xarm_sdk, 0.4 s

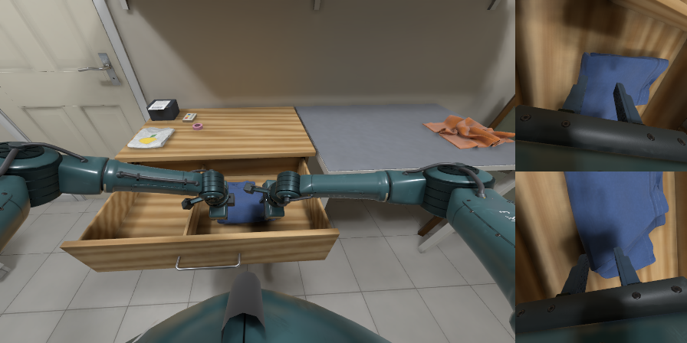R 501 -44 92, 37 26 -89, 92 1 38, 39. L 507 92 89, 37 0 -93, 93 0 37, 40. Base. Head -3 41. Camera 113 -4 604, 75 -4 -66, -5 -100 0
right.set_servo_cartesian([500.9, -43.5, 91.9, 156.7, -13.8, 96.4])
right.set_gripper_position(299)
left.set_servo_cartesian([506.5, 91.8, 89.3, 158.2, 0.0, 89.8])
left.set_gripper_position(311)
base.move(0.0, 0.0, 0.0)
head.move(-3.0, 41.4)

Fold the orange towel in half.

right.set_servo_cartesian([496.5, -48.6, 140.2, 163.0, -14.5, 94.8])
left.set_servo_cartesian([504.7, 96.7, 137.8, 164.4, 0.2, 89.9])
base.move(0.0, 0.1, 0.0)
